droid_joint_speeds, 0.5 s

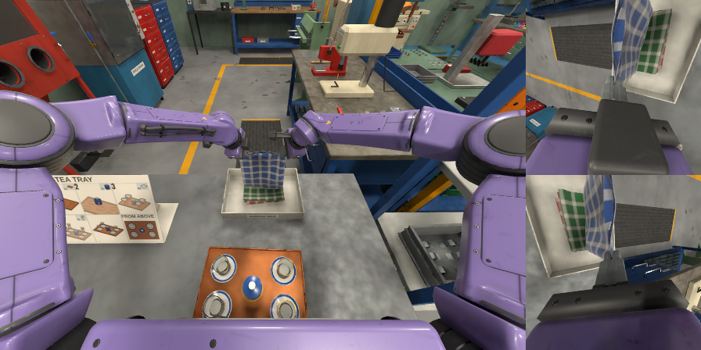R joints 122 24 48 90 95 44 -56, 632 -80 1075, 44 25 -86, 86 14 48, 3. L joints 128 17 40 90 -56 -39 -32, 632 73 1075, 45 -20 -87, -87 12 -48, 3. Torso joints 832. Base. Head 0 50. Camera 127 0 1544, 64 0 -77, 0 -100 0

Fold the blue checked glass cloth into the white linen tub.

[0.04, -0.01, -0.05, 0.06, 0.02, -0.05, 0.05, 1.00, 0.02, 0.00, -0.02, 0.05, -0.02, 0.03, 0.03, 1.00, -0.001, 0.000, 0.000, 0.000, 0.00, 0.00]
